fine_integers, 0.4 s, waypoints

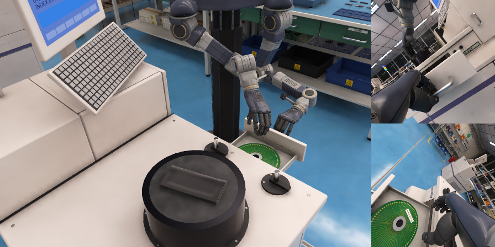R 553 45 885, 14 -18 -97, 87 49 3, 65, tips 15 7 124, 21 87 126, 4 86 126, -12 87 122, -27 89 109. L 415 167 721, 42 -46 -78, -54 57 -62, 0, tips 15 -38 124, 21 -53 125, 4 -53 125, -12 -54 121, -28 -53 109. Camera 1490 -171 1636, -79 -4 -61, 1 100 -8
55333,4517,88458,14757,25266,-1271,6466,1525,698,12440,2094,8696,12586,407,8632,12580,-1244,8709,12189,-2739,8940,10914,41522,16726,72110,-10203,25703,-9086,0,1520,-3775,12375,2075,-5287,12543,442,-5253,12483,-1204,-5440,12122,-2843,-5271,10945

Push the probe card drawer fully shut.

56223,3795,93155,14755,25266,-1292,6432,1501,679,12443,2088,8679,12586,408,8676,12578,-1241,8726,12189,-2793,8983,10942,41414,16905,72264,-10454,25683,-9182,10,1928,-7689,10172,1902,-3197,11458,423,-4747,12156,-1197,-4738,11759,-2543,-4473,10644
